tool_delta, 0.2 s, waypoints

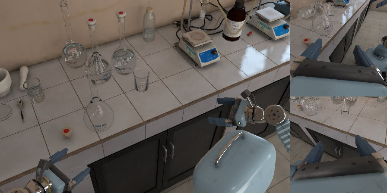R 281 827 723, -77 42 47, 47 -12 87, 94. L -232 827 492, 51 33 79, 79 19 -59, 94. Camera 939, 0 72 70, 100 0 0

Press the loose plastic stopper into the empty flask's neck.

R520503490500500500500 L521496493
